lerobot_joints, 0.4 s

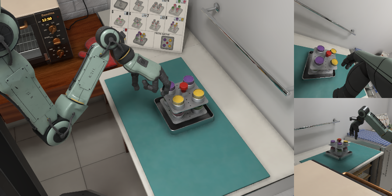R joints -39 1 129 -33 -107 44, 460 185 1038, 1 0 -100, 93 -36 1, 84, tips 19 5 148, 31 108 150, 8 108 150, -14 49 79. Torso joints 763. Camera 385 -657 1866, 5 69 -72, 99 -13 -6
{"j1.pos": -39.4, "j2.pos": 1.4, "j3.pos": 129.4, "j4.pos": -33.4, "j5.pos": -106.7, "j6.pos": 43.6, "grip.pos": 73, "thumb_x.pos": 19.0, "thumb_y.pos": 4.7, "thumb_z.pos": 148.1, "index_x.pos": 31.1, "index_y.pos": 107.5, "index_z.pos": 149.6, "middle_x.pos": 7.8, "middle_y.pos": 107.6, "middle_z.pos": 149.6, "ring_x.pos": -13.6, "ring_y.pos": 48.7, "ring_z.pos": 79.5, "t1.pos": 763.4}

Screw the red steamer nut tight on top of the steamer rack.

{"j1.pos": -39.6, "j2.pos": -1.2, "j3.pos": 131.5, "j4.pos": -32.4, "j5.pos": -106.3, "j6.pos": 43.0, "grip.pos": 73, "thumb_x.pos": 19.0, "thumb_y.pos": 4.5, "thumb_z.pos": 148.1, "index_x.pos": 31.0, "index_y.pos": 107.7, "index_z.pos": 149.6, "middle_x.pos": 7.8, "middle_y.pos": 107.9, "middle_z.pos": 149.6, "ring_x.pos": -13.6, "ring_y.pos": 48.6, "ring_z.pos": 79.5, "t1.pos": 763.4}
